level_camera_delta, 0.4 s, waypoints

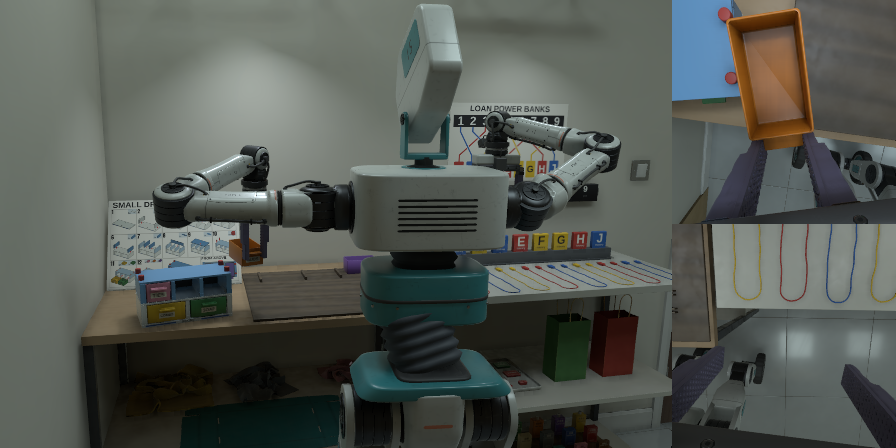R 465 278 1689, 0 100 0, 100 0 9, 128. L -214 372 1510, -2 100 5, 87 -1 49, 39. Base. Camera 1416, 0 19 98, 100 -1 0

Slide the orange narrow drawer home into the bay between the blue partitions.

R500500500500500500500 L435484401502491501490 B500500500
